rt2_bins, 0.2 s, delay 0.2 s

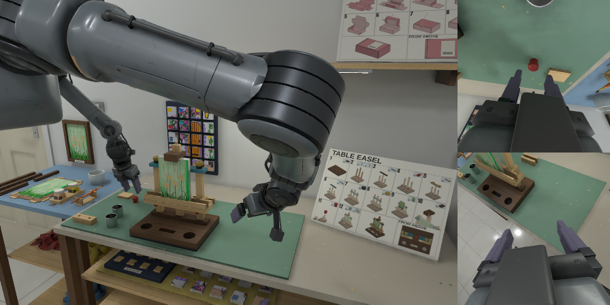R 487 -238 204, 28 68 -68, 93 -38 0, 94. L 474 422 76, 31 15 -94, -42 91 0, 49. Base. Camera -92 -727 605, 68 68 -29, 71 -71 0

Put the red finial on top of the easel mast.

0 128 128 128 128 128 128 1 129 128 123 128 128 128 124 128 128 128
